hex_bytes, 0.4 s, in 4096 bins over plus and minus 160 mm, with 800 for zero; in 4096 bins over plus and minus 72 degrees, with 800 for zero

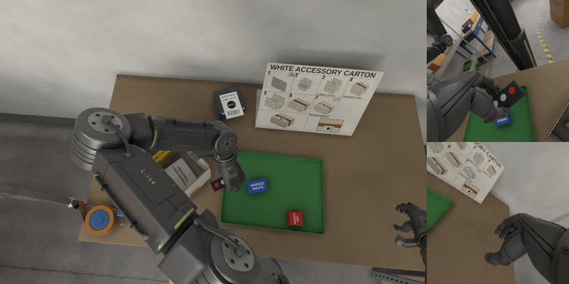R 572 837 35, 2 100 3, 39 -4 92, 41, tips 13 12 105, 18 67 105, 3 66 105, -10 66 103, -23 68 92. L 37 809 146, -6 100 7, -45 -9 89, 26, tips 12 -19 104, 18 -58 105, 4 -58 105, -10 -58 102, -23 -54 91. Base. Camera 1066, 0 95 32, 100 0 0

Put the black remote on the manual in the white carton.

8008008008008008007BC800800800800800800800800800800800800800800800ADAC139067BB833600DC1800800800800800800800800800800800800800800800800800800
